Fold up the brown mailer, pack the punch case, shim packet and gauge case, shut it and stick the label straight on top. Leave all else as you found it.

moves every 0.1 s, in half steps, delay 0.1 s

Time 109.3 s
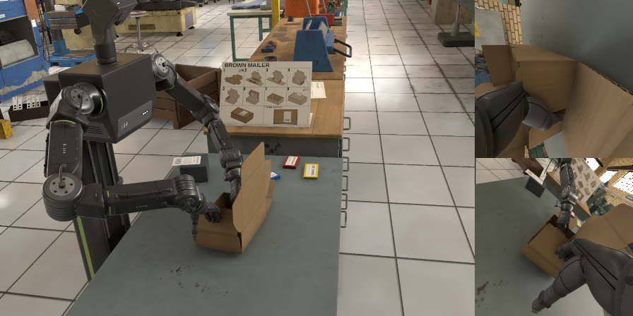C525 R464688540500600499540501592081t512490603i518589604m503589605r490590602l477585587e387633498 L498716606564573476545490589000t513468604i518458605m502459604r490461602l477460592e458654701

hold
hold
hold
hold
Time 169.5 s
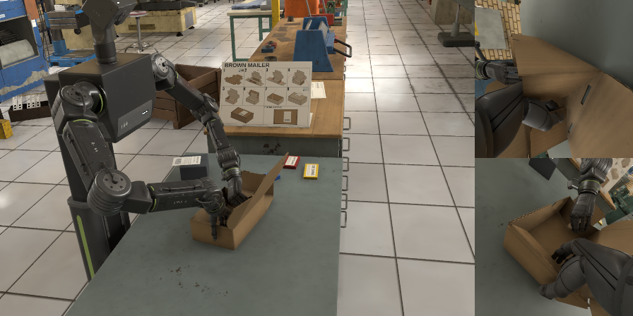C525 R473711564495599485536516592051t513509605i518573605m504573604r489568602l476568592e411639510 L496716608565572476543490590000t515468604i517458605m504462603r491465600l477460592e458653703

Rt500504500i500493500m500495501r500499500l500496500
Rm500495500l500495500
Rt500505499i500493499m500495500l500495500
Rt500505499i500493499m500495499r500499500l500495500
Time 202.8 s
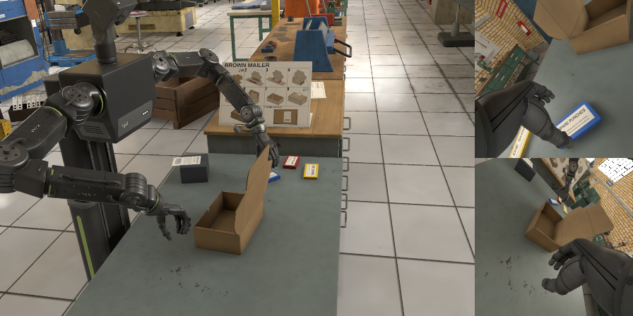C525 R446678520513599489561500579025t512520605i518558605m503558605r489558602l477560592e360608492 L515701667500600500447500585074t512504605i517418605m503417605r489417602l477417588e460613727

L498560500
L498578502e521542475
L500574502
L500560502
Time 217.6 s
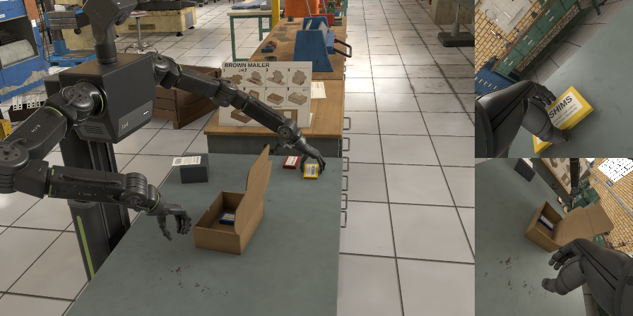C525 R447678520513599489561500579025t512520605i518558605m503558605r489558602l477560592e360608492 L563718678500600501402500521060t512497605i517424606m504425605r490423603l477426592e478635697

Lt500496500i500504500m500505500r500504500l499502499
Lt500501500i500504500m500505500r500504500
Li500504500m500505500r500504500
Li500504500m500500499r500504500l500502499
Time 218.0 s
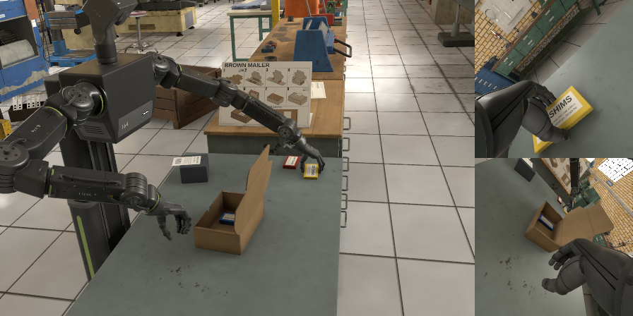C525 R447678520513599489561500579025t512520605i518558605m503558605r489558602l477560592e360608492 L563718678500600501402500521054t512495605i517429606m504430606r490428603l477430592e478635697

Li500504500m500499500r500505500l500505500
Li500504500r500505500l500506500
Lt500492500i500503500m500503500r500505500l500502500
Lt501483499i500506499m500506499r500502499
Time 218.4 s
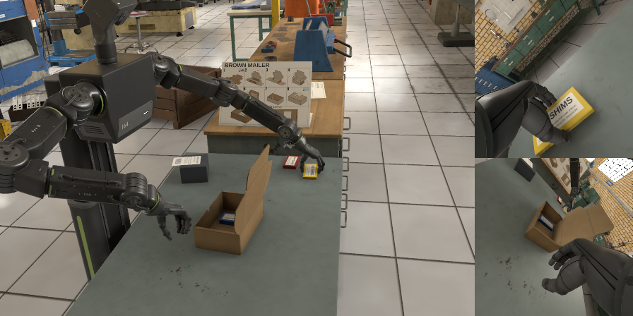C525 R447678520513599489561500579025t512520605i518558605m503558605r489558602l477560592e360608492 L563718678500600501402500521054t512498604i517432606m504429605r490433603l477435591e478635697

Lt501475498i500509499m500507499r500503499
L498496500t501477498
L498480500t501477497i500512498m500507499l500502500
L498460500i500513498m500508499
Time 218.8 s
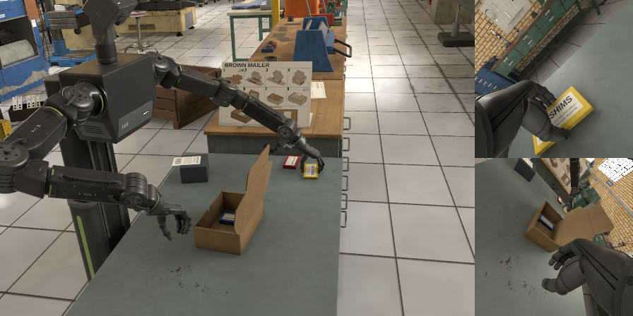C525 R447678520513599489561500579025t512520605i518558605m503558605r489558602l477560592e360608492 L563718678500600501402500521050t513494605i517432605m503432605r490432602l477434591e478635697

L498432502
L492410499500502500500t500477497e497446552
L475398494500512500500e484436566
L452396486498526500500e473434574
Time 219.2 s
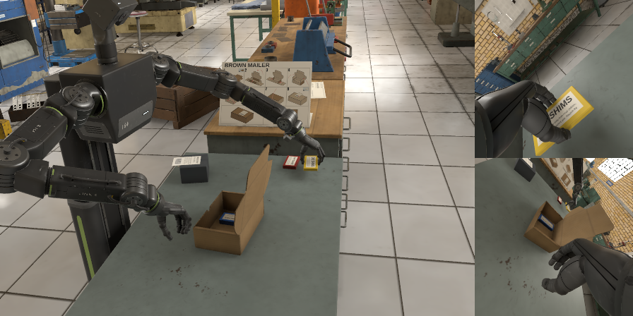C525 R447678520513599489561500579025t512520605i518558605m503558605r489558602l477560592e360608492 L563706678501600501402500522050t513494604i517432605m503432605r490433602l477436591e477629703

L423416477498536502500
L398440468500540502500
L383464463500540502500
L377480460500540502500
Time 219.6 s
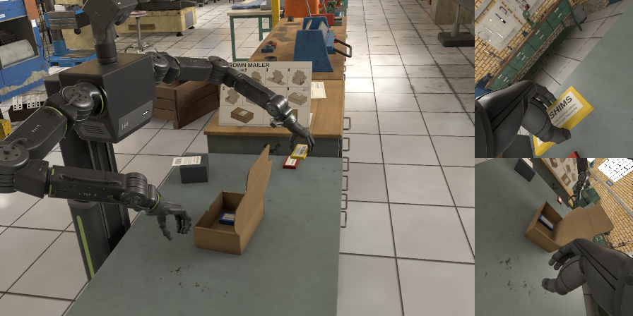C525 R447678520513599489561500579025t512520605i518558605m503558605r489558602l477560592e360608492 L550692674501600501409501542050t513494604i517432605m503432605r489433602l477436591e471618717

L376490454498542502500t499477497
L379496449498542502500
L385498437500542502500
L391500428499540504500
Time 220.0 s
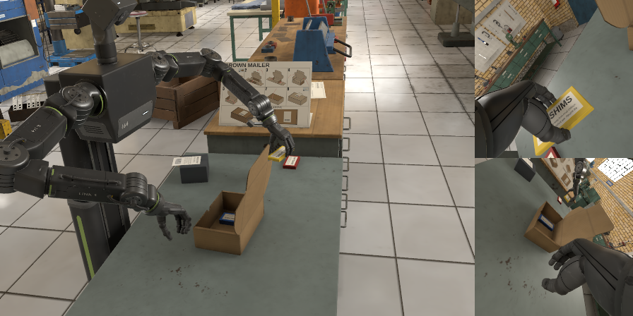C525 R447678520513599489561500579025t512520605i518558605m503558605r489558602l477560592e361608492 L526691664502600501424501565050t513494604i517432605m503432605r489432602l477436591e462611726

L399498416499540504500
L406500409500540502500
L414500400500542502500
L421500395500542502500
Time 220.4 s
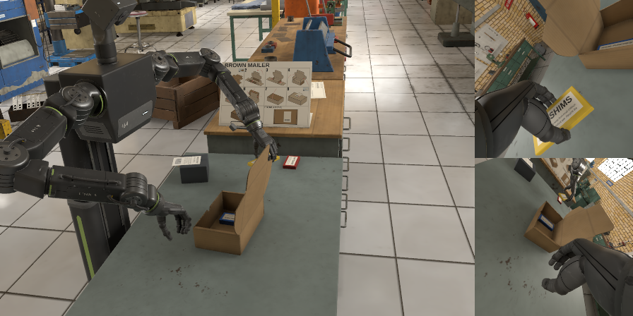C525 R447678520513599489561500579025t512520605i518558605m503558605r489558602l477560592e361608492 L512691651501600501439500579050t513494604i517432605m503432605r489432602l477436591e462612726

L430498388498540502500e539534460
L436498387498540502500
L443496385498540500500
L447498383500540500500
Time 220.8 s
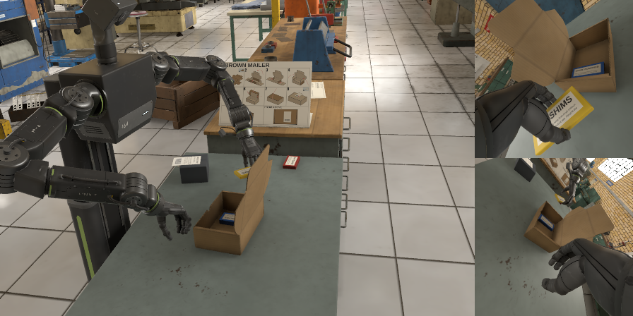C525 R447678520513599489561500579025t512520605i518558605m503558605r489558602l477560592e361608492 L500691632500600500461500592050t513494604i517432605m503432605r489432602l477436591e468618720

L449498382500540500500t498477497
L451498382500540500500
L456496381498540500500
L456496381498540500500
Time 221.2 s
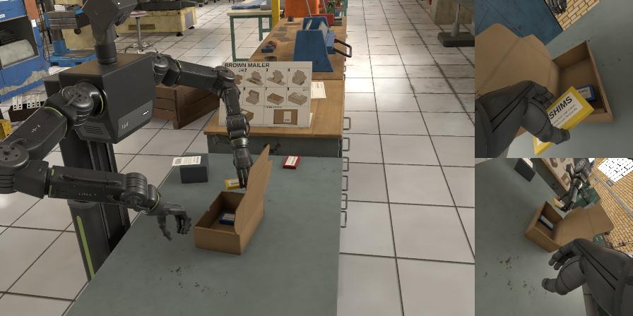C525 R447678520513599489561500579025t512520605i518558605m503558605r489558602l477560592e360608492 L491691611501600501485499599050t511494604i517432605m503432605r489432602l477436591e477626706

L458498381498540500500e544524388
L455500383500540500500
L459500387500538500500
L462502394498538500500t501477497
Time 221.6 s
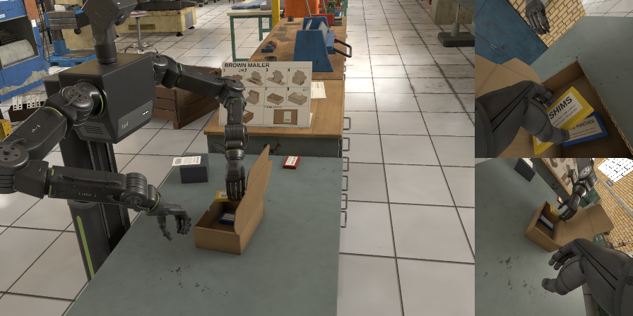C525 R447678520513599489561500579025t512520605i518558605m503558605r489558602l477560592e360608492 L484691589500600501510499600050t511494604i517432605m503432605r489432602l477436591e484631687

L467506411498538500500
L472508428498538500500
L483506458498526500500
L491502482
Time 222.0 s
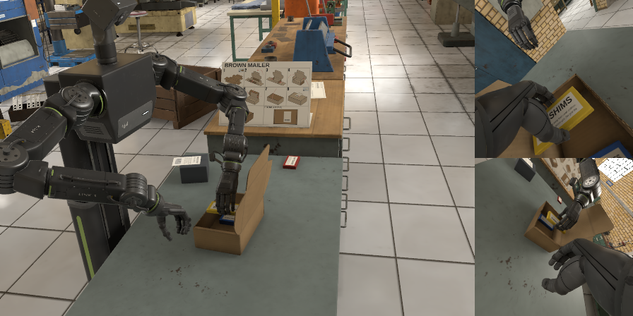C525 R446679520513599489561500579025t512520605i518558605m503558605r489558602l477560592e360608492 L478693573500600500532500595050t512495604i517432605m503432605r489432602l477436591e487634669

hold
hold
hold
hold
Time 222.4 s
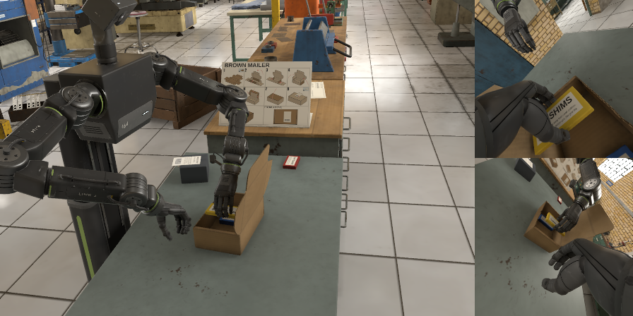C525 R446678520513599489561500579025t512520605i518558605m503558605r489558602l477560592e360608492 L478693572500600500535500594050t512495604i517432605m503432605r489432602l477436591e487634666

hold
L499498504
hold
L499498506
hold
Lt502477497m500508498
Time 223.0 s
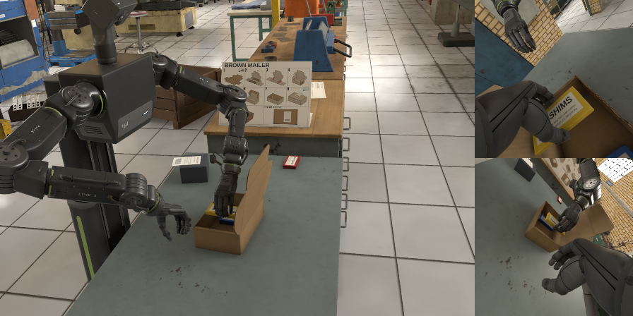C525 R446678520513599489561500579025t512520605i518558605m503558605r489558602l477560592e360608492 L478693572500600500535500594050t512495604i517432605m503432605r489432602l477436591e487634666

hold
hold
L500516502
L500538502
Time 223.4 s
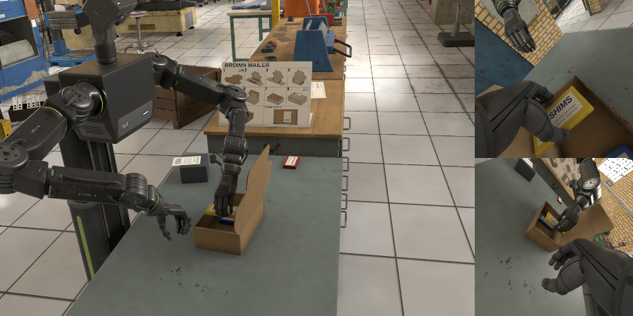C525 R446678520513599489561500579025t512520605i518558605m503558605r489558602l477560592e360608492 L478693572500600500535500594050t513495604i517432605m503432605r489433602l477436591e487634666

L498566502
L498584502e481534482
L499588504e479534480
L499580504
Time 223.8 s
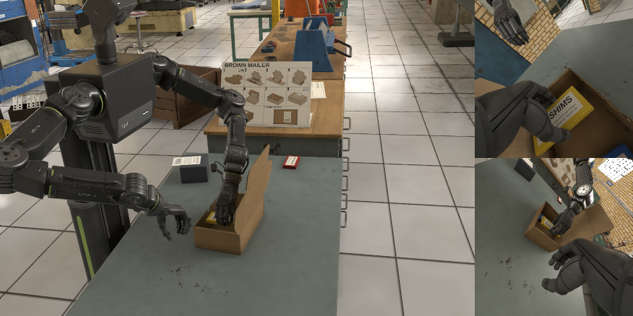C525 R446678520513599489561500579025t512520605i518558605m503558605r489558602l477560592e360608492 L478704572500600500535500594050t513495604i517432605m503432605r489433602l477436591e484639664

L499562504
L497542504
Lt499477497m501507498
hold
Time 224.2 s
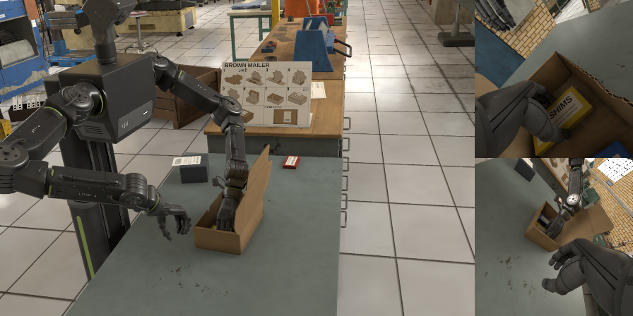C525 R446678520513599489561500579025t512520605i518558605m503558605r489558602l477560592e360608492 L478716572500600500535500594050t513495604i517432605m503432605r489433602l477436591e481644662

L500500502
hold
hold
Lt500483499i499509499m500506499r500502500
Lt500494500i500503500m500502500r500501500
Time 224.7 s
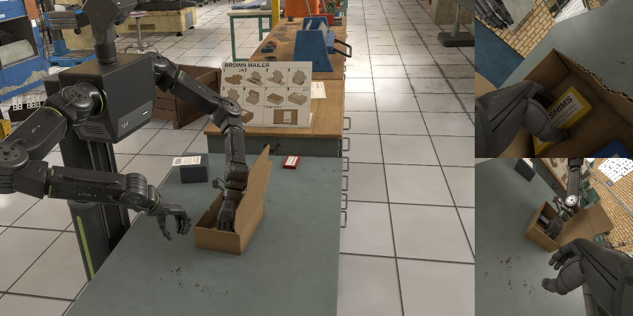C525 R446678520513599489561500579025t512520605i518558605m503558605r489558602l477560592e360608492 L478717572500600500535500594050t513495604i517432605m504432605r489432602l477436591e481644661

Lt500501500i500499500m500499500r500499500l500499500
Lt500501500i500499500l500498500
Lt500501500i500498500m500498500r500498500l500497500
Lt500502500i500498500m500497500r500497500l500497500
Lt500505500i500493500m500493500r500492500l500493500
Lt500507500i500490500m500490500r500489500l500489499
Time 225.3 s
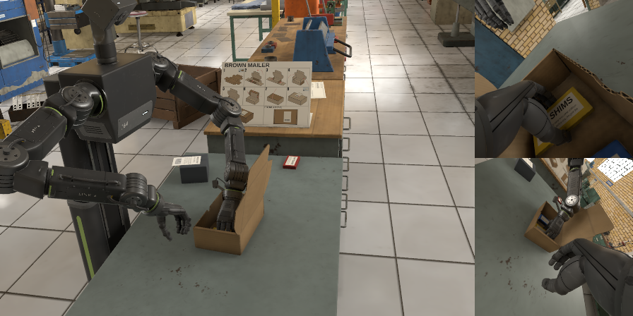C525 R446678520513599489561500579025t512520605i518558605m503558605r489558602l477560592e360608492 L478717572500600500535500594055t513498604i517430605m504430605r489430602l477434591e481644661

Lt500504500l500489498
Lt500501500l500493499
L497496504t500498500
L497478504
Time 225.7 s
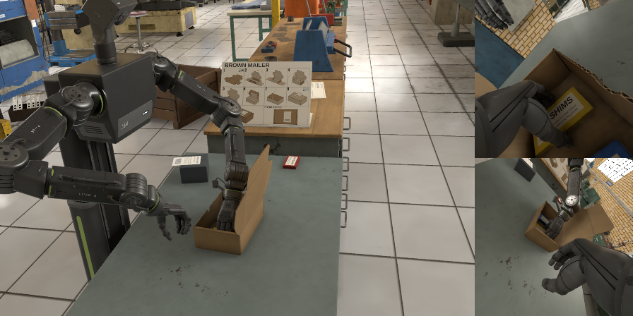C525 R446678520513599489561500579025t512520605i518558605m503558605r489558602l477560592e360608492 L478717572500600500535500594070t513503604i517420605m504420605r489420602l477421590e481644661

L500454502l500498499
L500422502
L500400502
L498390502
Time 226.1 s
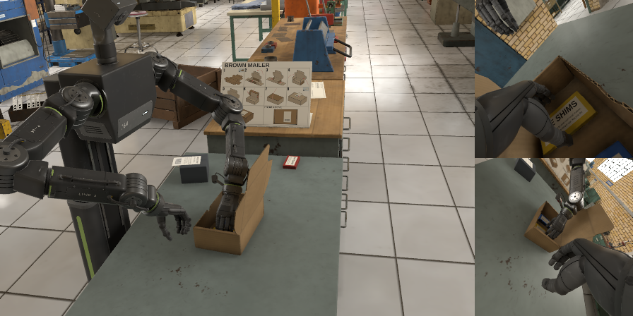C525 R446679520513599489561500579025t512520605i518558605m503558605r489558602l477560592e360608492 L478710572500600500535500594069t513502604i517420605m504420605r489419602l477419589e483641663

L499396506500498500500l500501500e528450517
L507426528500488500500
L517462556500476500500l499500500
L527486588500466502500l500499500
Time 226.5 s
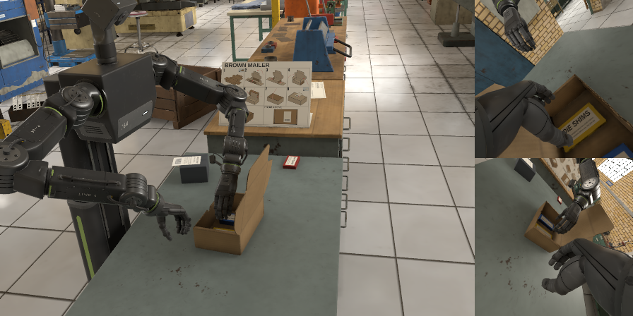C525 R446679520513599490561500579025t512520605i518558605m503558605r489558602l477560592e360608492 L478693573501600500533500594069t513501604i517420605m504420605r489419602l477420589e487633668

L534496611500464502500
L537498624502462500500
L539500626502462500500
L539498626500462500500
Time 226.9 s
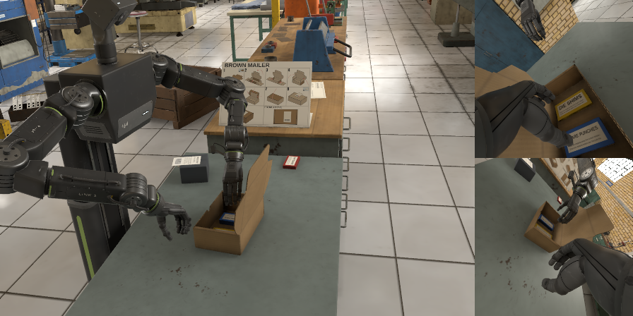C525 R447678520513599489561500579025t512520605i518558605m503558605r489558602l477560592e360608492 L484691591501600500512500599069t513501604i517420605m504420605r489419602l477418589e485631686

L539500626500464500500
L539500625500464500500
L541500625502464500500
L545500626502464500500
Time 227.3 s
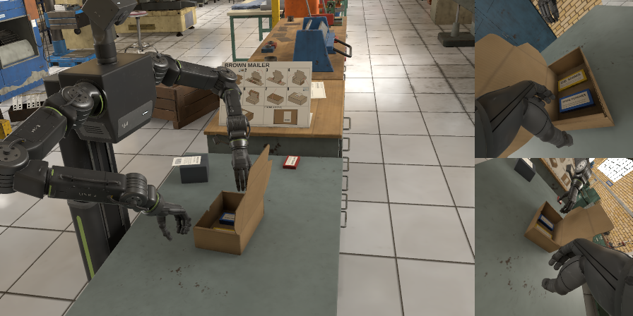C525 R446678520513599489561500579025t512520605i518558605m503558605r489558602l477560592e360608492 L491691613501600499489501599069t513501604i517420605m504420605r489419602l477419589e477626707

L546500624502462500500
L550500622500462500500
L552500621500462500500
L556498619500464500500
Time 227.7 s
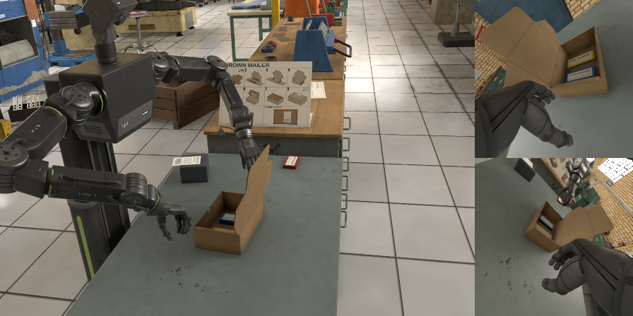C525 R447678520513599489561500579025t512520605i518558605m503558605r489558602l477560592e361608492 L500691635501600500466500594069t513501604i517420605m504420605r489419602l477419589e467617720

L559498618502464500500
L563500616502462500500
L565500615502462500500
L570500612500462500500
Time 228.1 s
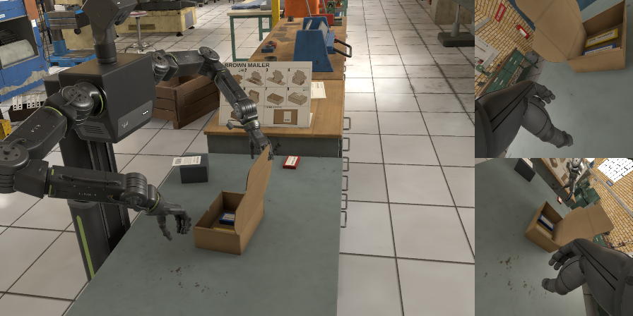C525 R447678520513599489561500579025t512520605i518558605m503558605r489558602l477560592e361608492 L510691656500600500446500584069t513501604i517420605m504420605r489419602l477419589e460610728

L575498608500462498500
L577498605500462498500
L582500603502462498500
L582506601502462498500
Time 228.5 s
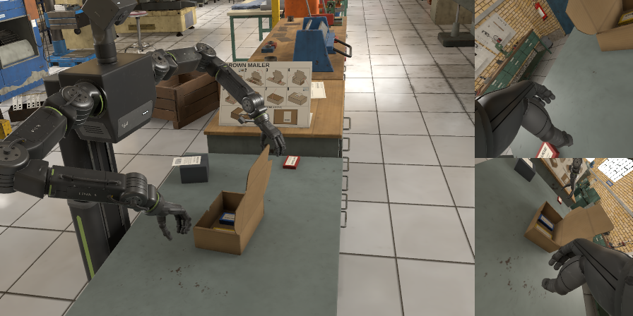C525 R447678520513599489561500579025t512520605i518558605m503558605r489558602l477560592e361608492 L524691675500600500428500569069t513501604i517420605m504420605r489419602l477419589e458607730

L582512601502464498500
L575520592500464498500e528520480
L567530583500462498500
L551538559500462498500
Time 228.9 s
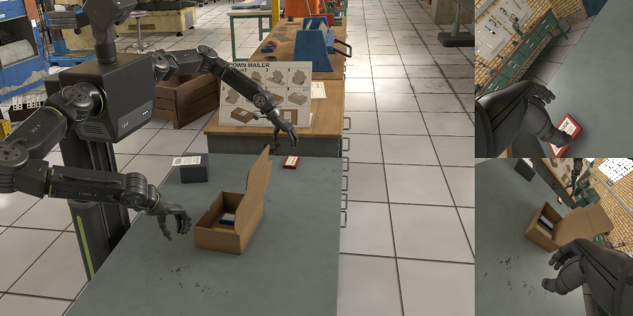C525 R447678520513599489561500579025t512520605i518558605m503558605r489558602l477560592e361608492 L538693693500600500414500551069t513502604i517420605m504420605r489419602l477419589e460610728

L530542538502464498500
L513532518502476500500
hold
hold
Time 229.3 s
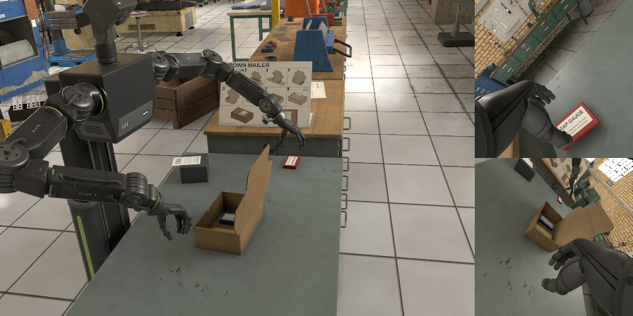C525 R447678520513599489561500579025t512520605i518558605m503558605r489558602l477560592e360608492 L545700701500600500405500532069t513502604i517420605m504420605r489419602l477419589e464614724

hold
hold
hold
hold
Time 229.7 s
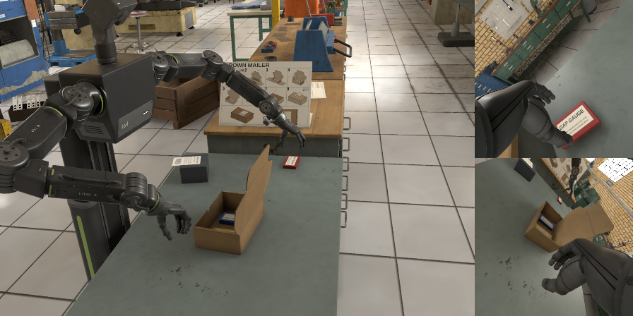C525 R447678520513599489561500579025t512520605i518558605m503558605r489558602l477560592e360608492 L545700701500600500405500530069t513502604i517420605m504420605r489419602l477419589e464614724

L498498498
R496500497
L498498498
hold
R498498500
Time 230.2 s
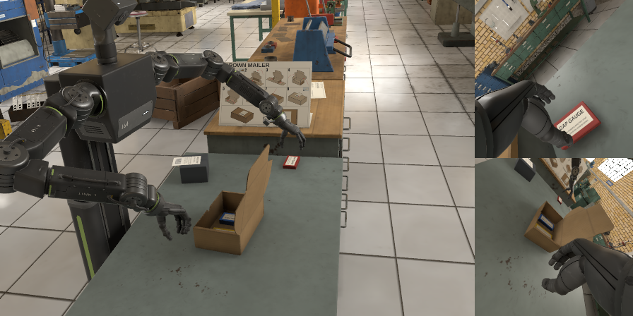C525 R446678520513599489561500579025t512520605i518558605m503558605r489558602l477560592e360608492 L545700701500600500405499530069t513502604i517420605m504420605r489419602l477419589e464614724

hold
L498504500t500503500i500497500m500497500r500497500l500498499
L498530500t500505500i500495500m500494500r500494500l499496498
L498558502t500505500i500495500r500495500
L498574502
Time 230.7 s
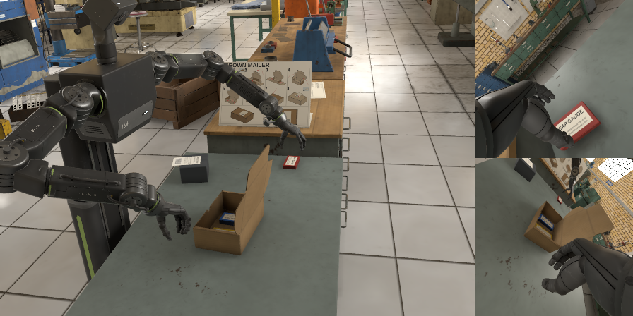C525 R446678520513599489561500579025t512520605i518558605m503558605r489558602l477560592e360608492 L545702701500600500405500531075t513504604i517417605m504417605r489417602l477417588e465615723

L498574502
L498560502
L498544502
L498524502
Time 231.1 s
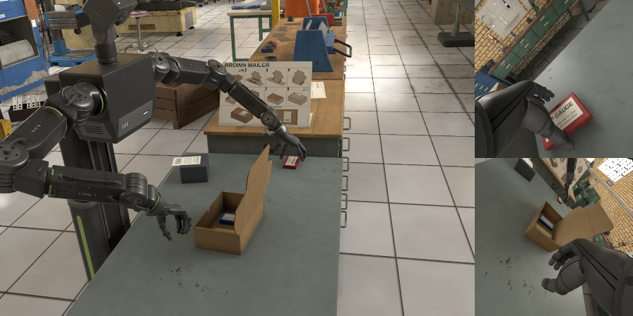C525 R447678520513599489561500579025t512520605i518558605m503558605r489558602l477560592e360608492 L545715701499600500405499531080t513507604i517414605m504414605r489414602l476415587e467623718

hold
hold
hold
Lt500497500i500502500m500503500r500502500l500499500
Lt500495500i500504500m500505500r500505500l500501501
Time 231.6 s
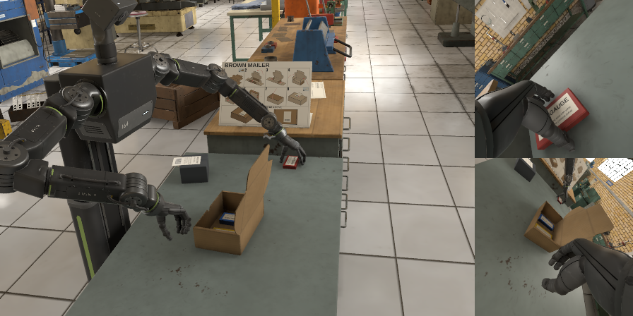C525 R446678520513599489561500579025t512520605i518558605m503558605r489558602l477560592e360608492 L545718701500600500405499531080t513507604i517414605m504414605r489414602l476415587e467626717

Lt500495500i500504500m500505500
Lt500495500i500504500m500505500r500505500l501504502
Lt500495500i500504500m500505500r500505500
Lt500495500i500504500m500505500r500505500l500503502
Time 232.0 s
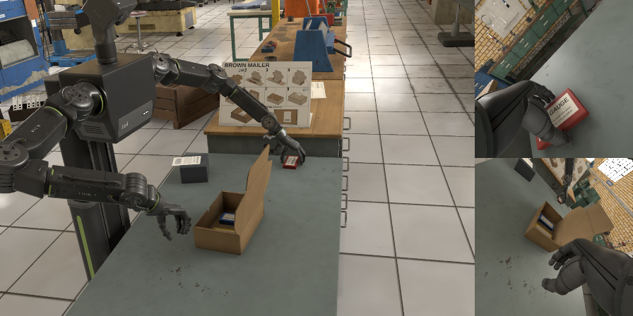C525 R446678520513599489561500579025t512520605i518558605m503558605r489558602l477560592e360608492 L545718701500600500405500531069t513501605i517419606m504420605r489419602l476416588e468626717

Lt500495500i500504500m500505500r500505500l500504502
Lt500495500i500504500m500505500r500505500l500504502
Lt500495500i500504500m500505500r500505500l500505502
Lt500501500i500504500m500505500r500505500l500505501
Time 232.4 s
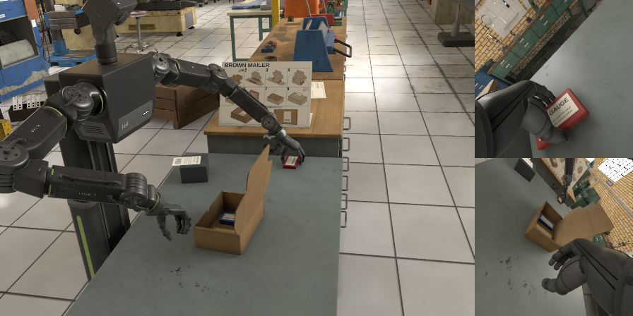C525 R446678520513599489561500579025t512520605i518558605m503558605r489558602l477560592e360608492 L545718701500600500405499531058t513496605i517424606m504426605r489426602l477421590e468626717

Lt500502500i500504500m500505500r500505500l500505501
Li500504500m499500500r500505500l500505500
Li500504500r500505500l500505500
Li500505500m500498500r500499500l500505500
